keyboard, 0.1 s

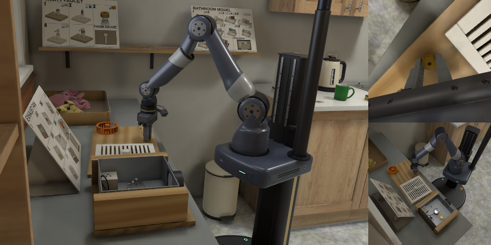R -131 558 1473, -2 100 0, -28 0 -96, 24. Base. Camera 593, 2 31 95, 100 -6 0

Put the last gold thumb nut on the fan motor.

> a2 r18 s2 i2 q5 j3 x24
